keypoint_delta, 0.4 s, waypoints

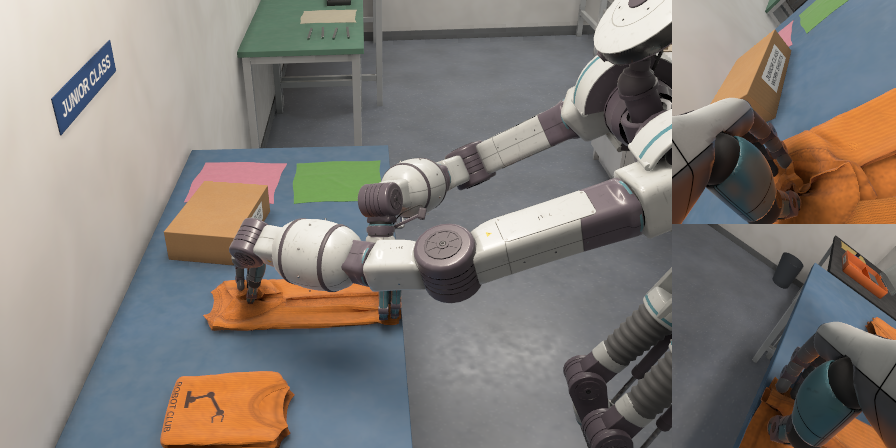R 87 1062 1414, 1 100 5, -6 5 -100, 31, tips 21 32 153, 30 83 154, 6 84 154. L -254 1050 1478, -15 99 4, 25 8 -96, 31, tips 22 -32 153, 30 -83 154, 6 -84 155. Base. Camera 1892, -2 51 86, 100 4 0

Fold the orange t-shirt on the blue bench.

R501501521500499506500500497t500500501i500500500m500500500 L500503529501500495499499504t500500499i500500500m500500500 B500500500
